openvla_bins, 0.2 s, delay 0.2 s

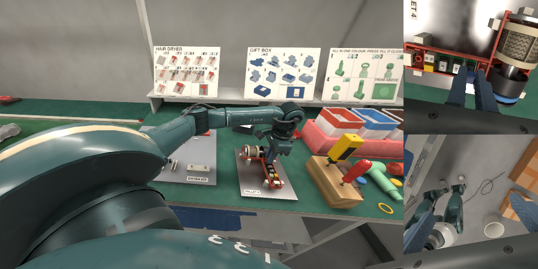R 394 201 -16, 0 78 63, 68 46 -57, 110. L 279 97 558, 0 78 63, 8 -63 77, 13. Base. Head 47 39. Camera 520, 0 -78 -63

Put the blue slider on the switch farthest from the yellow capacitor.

128 128 128 128 128 128 255 128 128 129 128 128 128 0 128 128 128 128 128
